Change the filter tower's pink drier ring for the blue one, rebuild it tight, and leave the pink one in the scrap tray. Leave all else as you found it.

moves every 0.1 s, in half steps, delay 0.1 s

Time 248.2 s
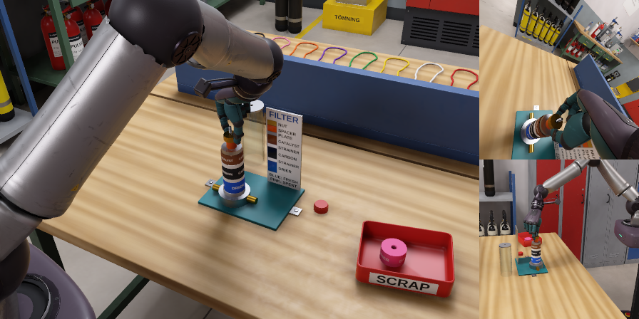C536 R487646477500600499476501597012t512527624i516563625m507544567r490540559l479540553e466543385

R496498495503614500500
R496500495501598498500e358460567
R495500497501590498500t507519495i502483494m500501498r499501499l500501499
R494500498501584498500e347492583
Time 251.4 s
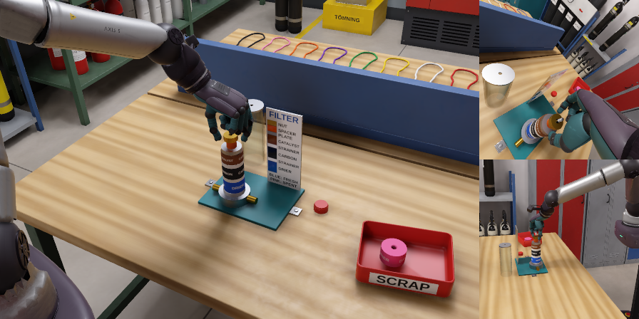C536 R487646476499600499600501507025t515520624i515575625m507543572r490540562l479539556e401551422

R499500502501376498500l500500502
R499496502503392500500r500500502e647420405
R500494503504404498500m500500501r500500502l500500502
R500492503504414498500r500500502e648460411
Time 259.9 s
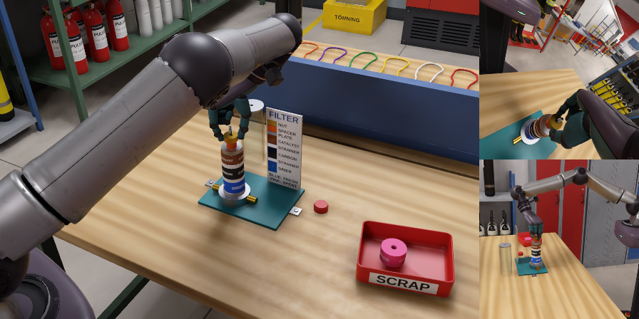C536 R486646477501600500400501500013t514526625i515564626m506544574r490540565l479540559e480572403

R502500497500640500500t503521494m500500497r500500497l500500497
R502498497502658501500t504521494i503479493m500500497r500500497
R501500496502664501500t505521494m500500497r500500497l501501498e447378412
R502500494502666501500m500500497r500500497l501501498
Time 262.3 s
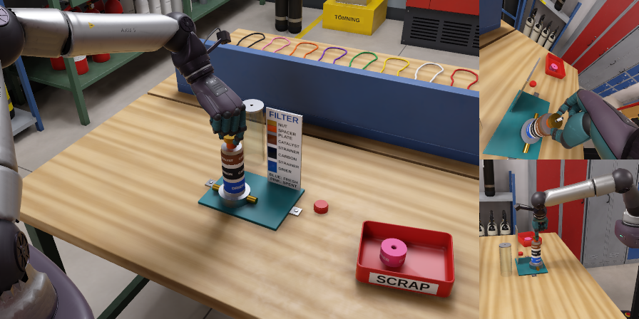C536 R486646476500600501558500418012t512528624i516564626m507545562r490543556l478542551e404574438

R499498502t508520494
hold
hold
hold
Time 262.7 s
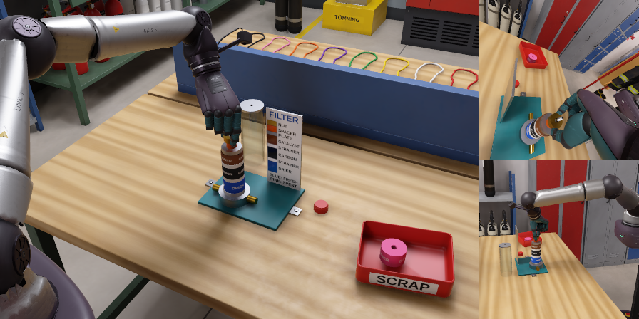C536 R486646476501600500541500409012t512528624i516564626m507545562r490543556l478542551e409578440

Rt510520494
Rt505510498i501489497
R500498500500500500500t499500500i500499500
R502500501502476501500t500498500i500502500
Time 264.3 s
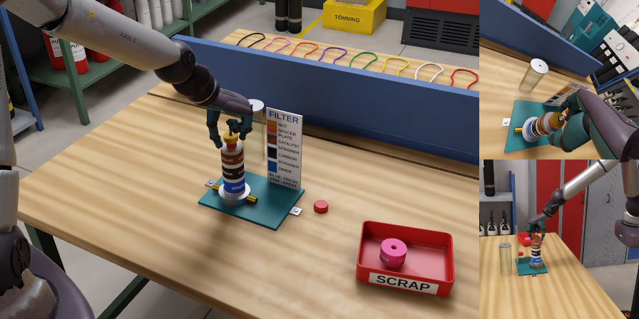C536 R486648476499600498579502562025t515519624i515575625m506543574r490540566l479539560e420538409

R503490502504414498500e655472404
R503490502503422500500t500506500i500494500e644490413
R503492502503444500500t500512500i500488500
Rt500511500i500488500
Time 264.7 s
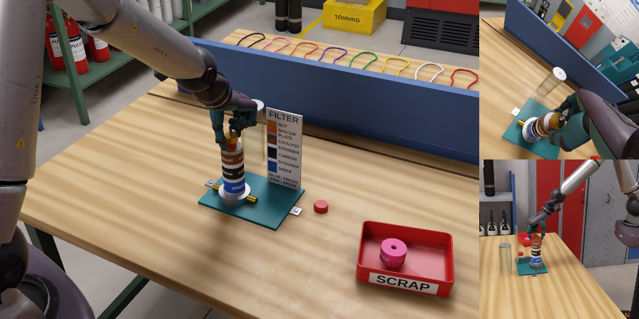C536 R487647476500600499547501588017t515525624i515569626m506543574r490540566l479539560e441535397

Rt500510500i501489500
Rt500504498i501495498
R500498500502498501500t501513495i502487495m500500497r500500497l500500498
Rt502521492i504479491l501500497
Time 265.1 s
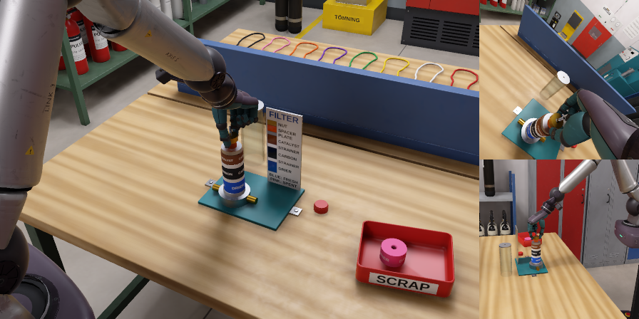C536 R487647476500600499541500591013t515527624i515566625m506543573r490540565l479539559e445535394

Rm500500497r500500497
Rt501522493i503478492m500500497r500500497l501501497
R497496500t501522493m500500497r500500497
Rm500500497r500500497l500500498
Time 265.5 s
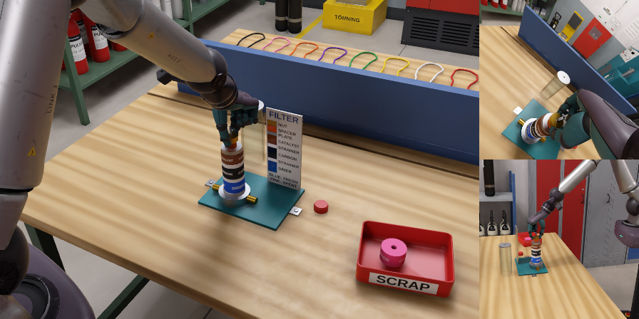C536 R487647476500600500541500591012t515528624i515565625m506543569r490540561l479540555e445535394

Rm500500497r500500497l500500498
hold
Rm500500497r500501498l500501498
hold
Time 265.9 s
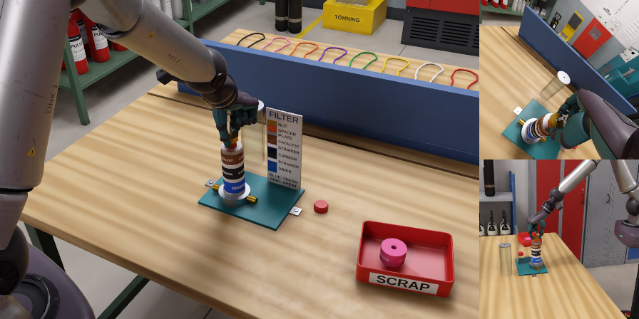C536 R487647476500600500541500591012t515528624i515565625m506543566r491540558l479540553e445535394

hold
Rm500501498r499501499l500501499
hold
R499494502
Rm500501500r500501499l500501499
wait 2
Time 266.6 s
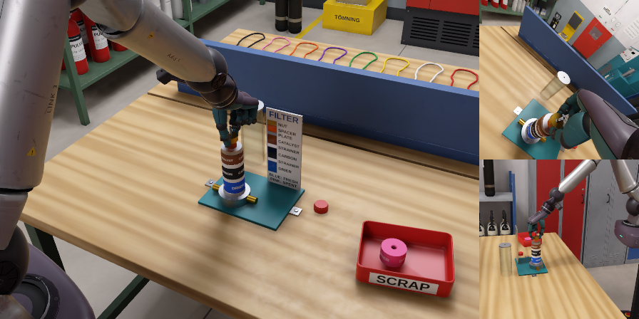C536 R487647476500600500541500591012t515528624i515565625m506545563r490542556l478542551e445535394

R498496499500524500500
R498496499500548500500e410496549
R498496499500568500500e370502570
R498496499501576498500
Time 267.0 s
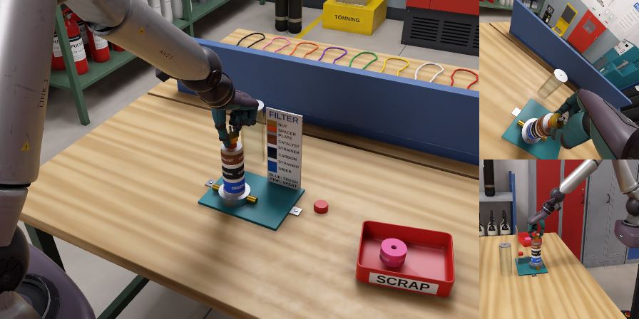C536 R487647476499600500557501582012t512528624i515565625m506545563r490542556l478542551e436535400

R498496499500578497500e346530585
R498494499500578497500
R498492499500566497500t509522493r500501499
R500494497500550497500
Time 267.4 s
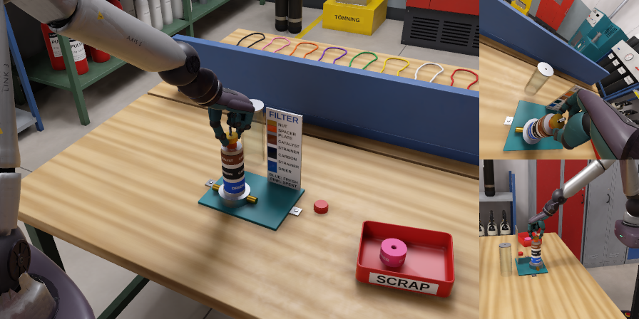C536 R486647477499600500584501554011t509529623i515565625m506545563r490542556l478542551e414540412

R500494497501538498500
R500494497500532500500t512522493i504479493
R500494497500530500500
R498494499498528499500
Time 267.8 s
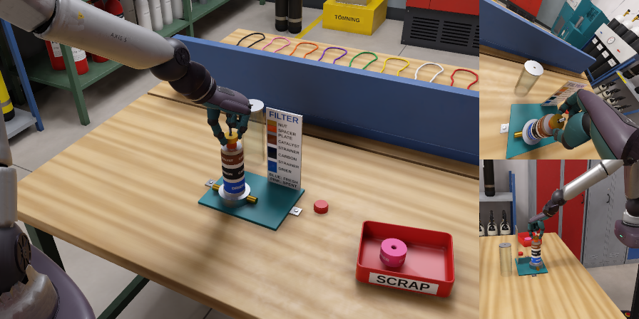C536 R487647477500600500593500537011t509529623i517565625m506545563r490543555l478542551e406545417

R500494500498528499500
R500494500500528500500t514522493
R500494500500528500500
R498496499500528500500t516522492
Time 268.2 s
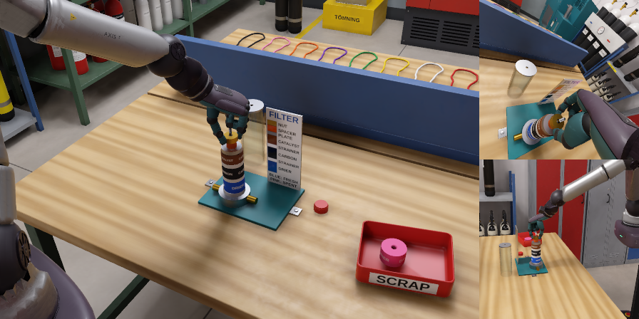C536 R487646477500600500597500524011t508529623i518565625m506545563r490543555l478542551e401549420

R498496499500528500500
R498496499500530500500
R501496498500544500500t517522493i500479492
R500496500500556500500
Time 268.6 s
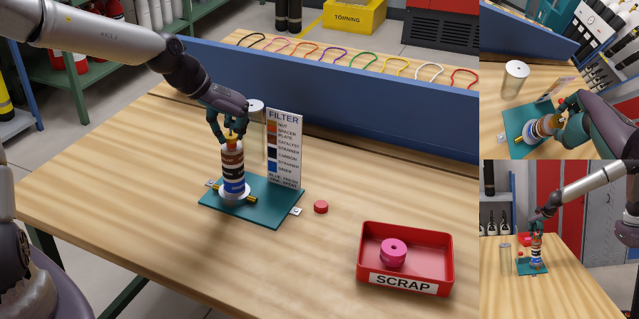C536 R487646477500600501600500509011t509529623i518565625m506545563r490543555l478542551e397554424

R498496499498556499500
R498496499500548500500
R500500497500486500500t517524492i502480493
hold
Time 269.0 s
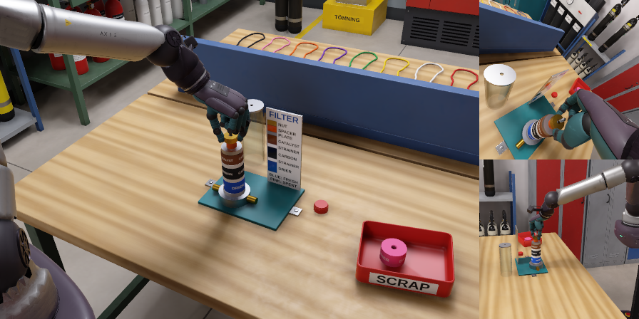C536 R487646477500600500599500487012t509528624i515565625m506545563r490543555l478542551e394560428

hold
hold
hold
R498498499500522500500
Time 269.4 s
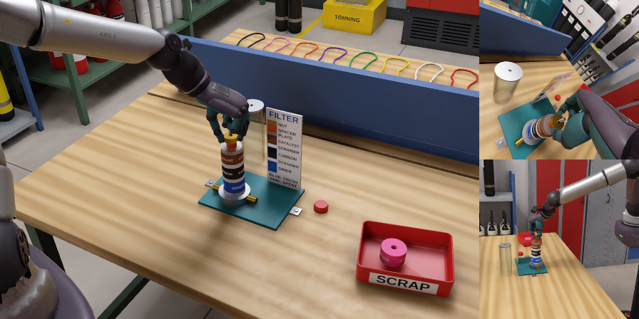C536 R487646477500600501600500500013t511528624i515565625m506545563r490543555l478542551e396556425

R500498497500544500500
R500498497500562500500
R499498502500570500500
R500498507500572500500
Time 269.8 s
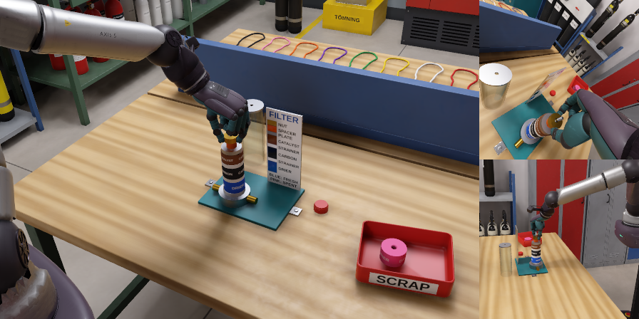C536 R486646475500600500597500475011t512529624i515564625m506545563r490543555l478542551e394562429

R501498508501570498500
R503498507501552498500
hold
hold
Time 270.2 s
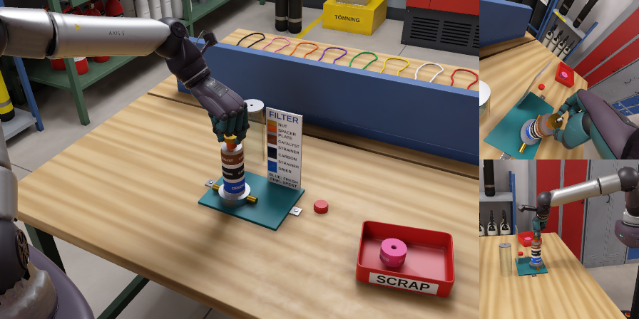C536 R486646476501600500585500448010t508530623i515564625m506545563r490543555l478542551e395569434

hold
R501498506500504500500
hold
hold
hold
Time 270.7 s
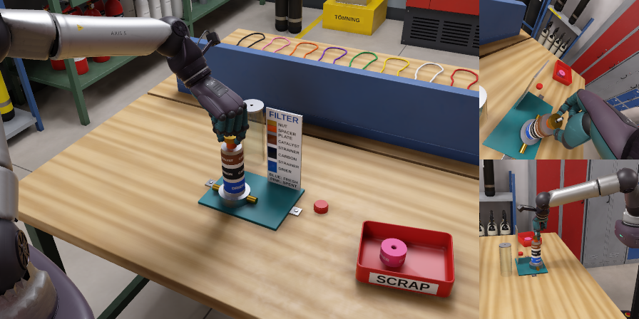C536 R486646475501600500584499446010t507530623i515564625m506545563r490543555l478542551e396570434

R503498507502502501500t515517496i502486496
R503496507t505506499i500495499
Rt500499500i500501500
R501492506t501497500i500503500
R500472503t502495500i500504500
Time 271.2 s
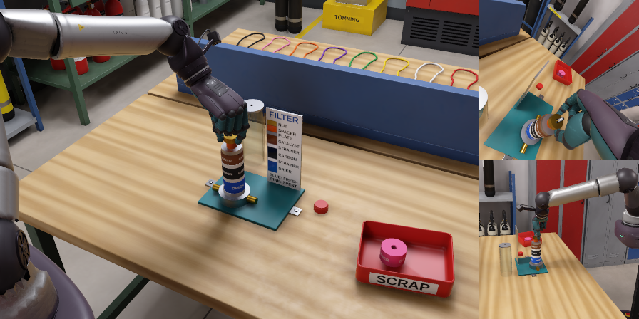C536 R487646476500600501584500445014t505528623i515567625m506545563r490543555l478542551e396570434

R502450501500500500500t504498501i500501500m500500502r500499502l500499501
R502432501500492500500t504492501i500507500m500499504
R501422506500482500500t505481501i500518500m500498507r500498506l501497503
R502426526500456500500t505479500i500520500m500499507r500499504l501499504
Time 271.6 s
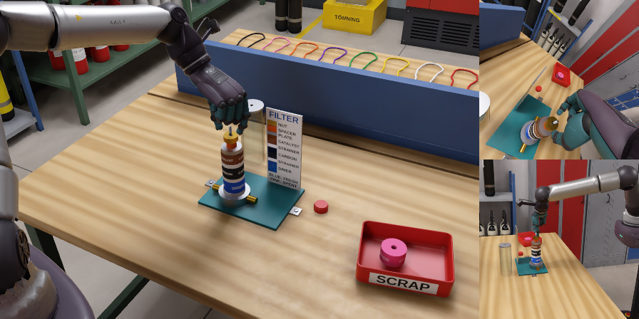C536 R487637477500600501585500448027t511518624i515576626m506544567r490541558l478541552e396565432

R506436548500428500500m500500506r500498504l501499503
R508454569500402500500m500500504r500498503l500500502
R510470580500386500500t501498500r500499503l500500502
R513490582500376500500l500500502
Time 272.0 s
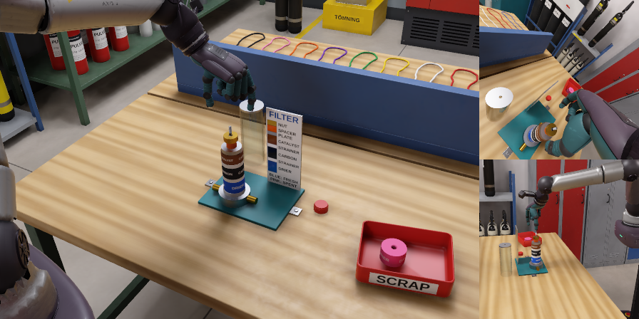C536 R488629486499600500599501489049t514503624i515590625m506543573r490539563l478540556e398556426

R517504580500374500500m500500501r500500502
R519520577501372498500t501500500r500500502l500500502
R522528574503372500500
R523538568503372500500r500501501
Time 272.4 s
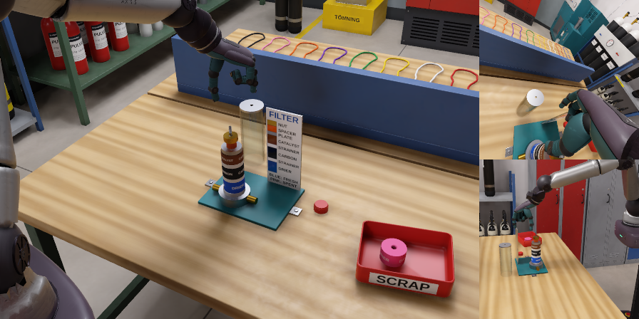C536 R490632498499600498584502554049t515503624i515590625m506543574r490539566l478540558e415547420

R526542567503372500500l501500501
R531546568506374499500e708538467
R533546567507380500500
R534542560509398501500l500499501
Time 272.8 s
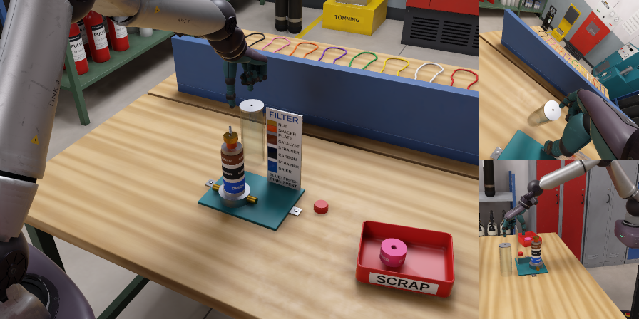C536 R494639508500600497532503595049t515503624i515590625m506543574r490540566l479540559e445550415

R529536549506420502500
R519526533506448502500
R509518519503470502500
hold
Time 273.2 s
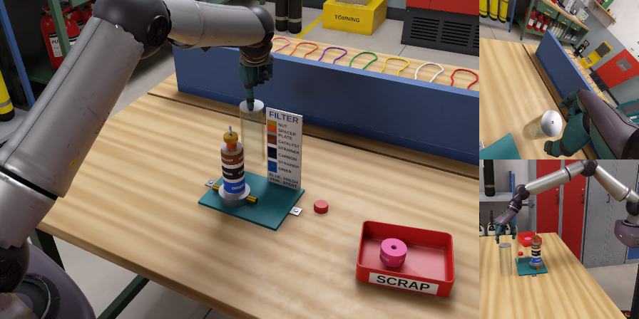C536 R498644515500600500497500600049t515503624i515590625m506543574r490540566l479539560e460562416

R500504503
hold
hold
hold
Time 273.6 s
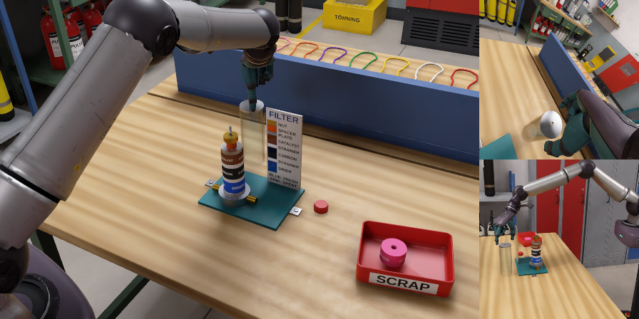C536 R498645515500600500495500600049t515503624i515590625m506543574r490540566l479539560e462563416

hold
hold
R498500499
R498502499
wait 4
R498520499
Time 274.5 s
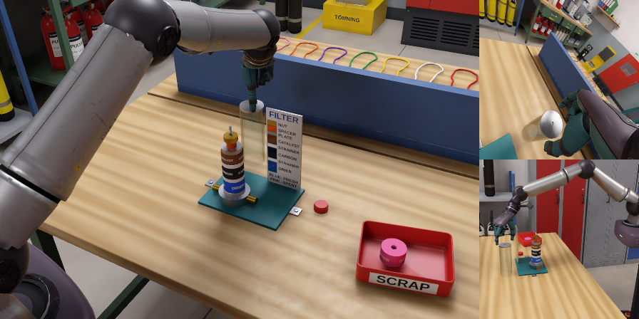C536 R498645515500600500495500600049t515503624i515590625m506543574r490540566l479539560e462563416

R498540499
R498554499
R498552499
R498538499
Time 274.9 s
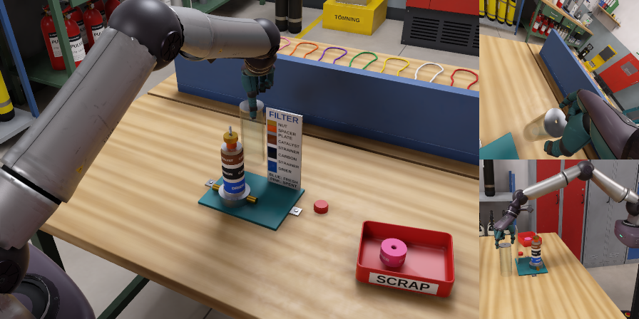C536 R498652515500600500495500600049t515503624i515590625m506543574r490540566l479539560e463566417

R497524500
hold
hold
hold
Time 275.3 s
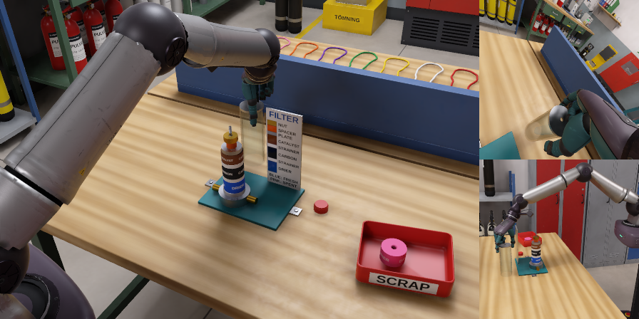C536 R498655515500600500495500600049t515503624i515590625m506543574r490540566l479539560e464568417

R498500499t500507500i500494500
Rt500513500i500488500
Rt500513500i500488500
Rt500511500i500489500
Rt500502500i500497500l500500499
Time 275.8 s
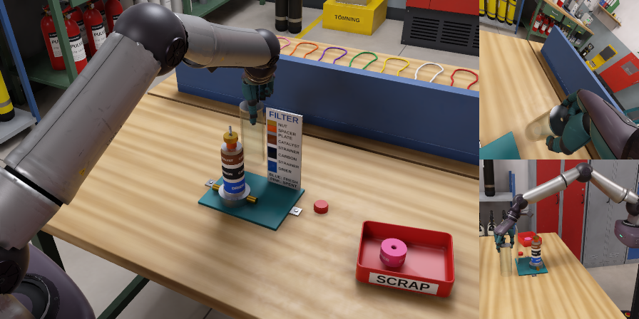C536 R498655515500600500495500600035t515512624i514581626m506543574r490540566l479539560e464568417

Rt500507499i501492499m500500497r500500498l500501498
Rt501513498i502486498r500500497l501500497
Rt501514499m500500497r500500497l501501497
Rt501516498i501485498m500500497r500500497
Rm500500497r500500497l500500498
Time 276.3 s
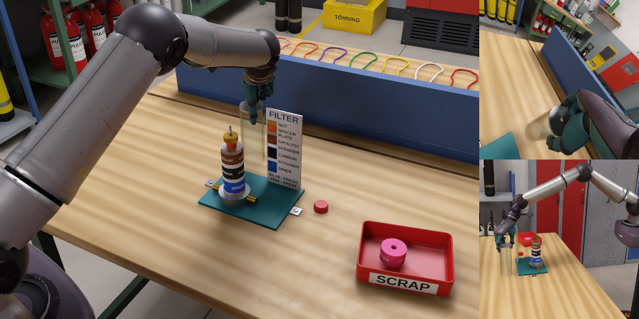C536 R498655515500600500495500600035t515512624i515580625m506543571r490540563l479540557e464568417

Rm500500497r500500497l500500498
Rm500500497r500500497l500500498
hold
Rm500500497r500501497l500501498
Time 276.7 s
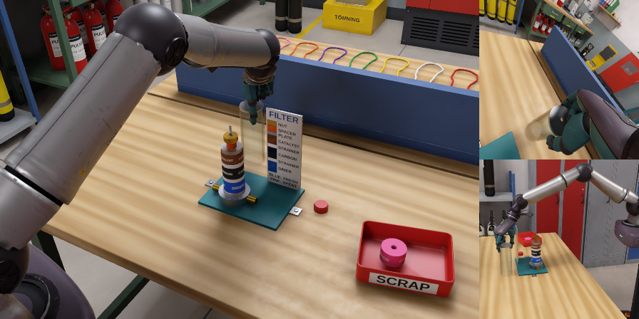C536 R498655515500600500495500600035t515513624i514580625m506544567r491540559l479540554e464568417

hold
Rm500500497l500501498
R498496499501502498500m500501498r499501499
R498490499
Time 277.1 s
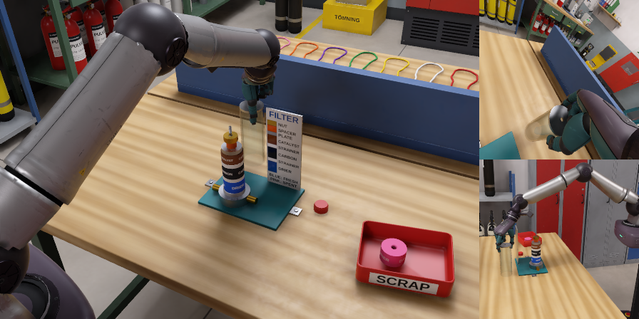C536 R498655515500600500495500600035t515513624i515580625m506544563r490541557l478541552e464568417

R498480496
R495466494500504500500r500501499l500501499
R490446483500508500500
R486428475500514500500
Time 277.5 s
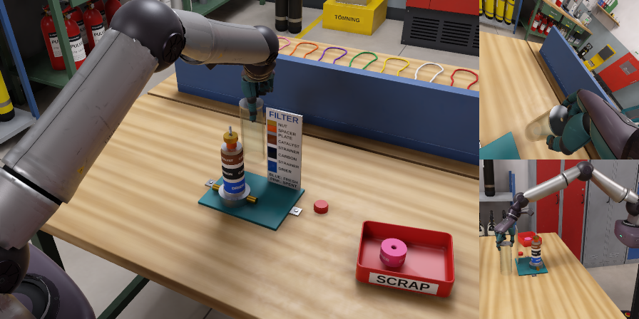C536 R498651514500600500497500600035t515513624i514580625m506545563r490542556l478542551e462564416

R479410463498520499500
R475396456498526499500
R471384448500532500500
R471376441500536500500
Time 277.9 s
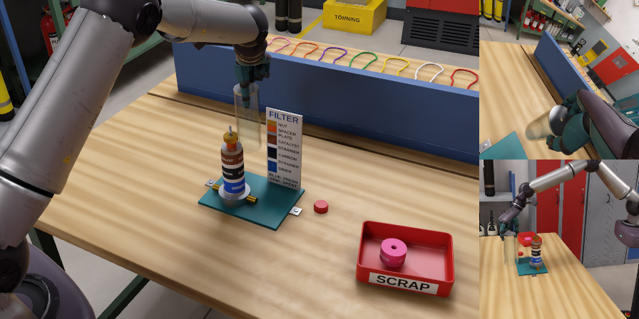C536 R495636508501600500509500600035t515513624i514580625m506545563r490542556l478542551e454551410

R470372438500540500500
R474370436500542500500
R475372434500542500500
R479378432500542500500
